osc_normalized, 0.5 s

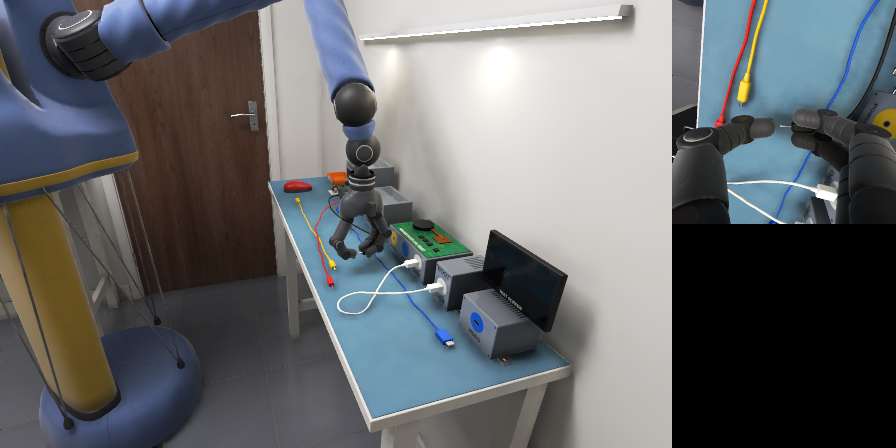R 243 -906 36, 0 0 -100, 90 -44 0, 19, tips 0 -22 159, 15 19 159, -15 20 160. Base. Camera -471 -1287 491, 77 48 -42, 53 -85 0

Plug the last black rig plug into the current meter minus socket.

[-0.002, 0.007, -0.027, 0.015, 0.010, -0.139, 0.74, 0.000, 0.000, 0.000, 0.000, 0.006, 0.008, 0.000, 0.000, 0.000, 0.000, 0.000, 0.000]
